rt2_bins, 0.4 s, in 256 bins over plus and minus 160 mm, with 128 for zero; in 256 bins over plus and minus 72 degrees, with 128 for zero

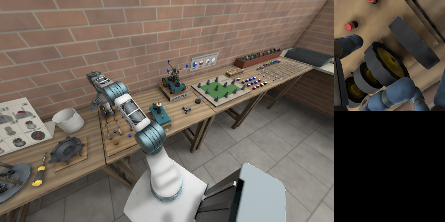R 731 -155 938, 6 -3 -100, 89 -45 7, 118, tips 0 -69 158, 126 0 136, 0 68 158, 24 0 98. Base. Head -54 46. Camera -13 98 1558, 40 -56 -72, -81 -59 0

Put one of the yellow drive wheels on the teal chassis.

0 128 127 121 128 128 128 67 128 128 128 128 128 128 128 128 128 128 128 128 128 128 128 128 128
